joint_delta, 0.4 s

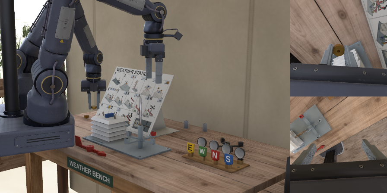R joints 7 8 5 102 -22 71 17, 401 -300 315, 0 0 -100, -21 -98 0, 110. L joints -47 46 -57 124 34 31 39, 366 196 118, 0 0 -100, 94 -35 0, 26. Torso joints 577. Base. Camera -310 -1598 533, 45 87 -19, 89 -46 0

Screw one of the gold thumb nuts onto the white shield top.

R500500500500500500500500 L305580452455570609815475 B500500500
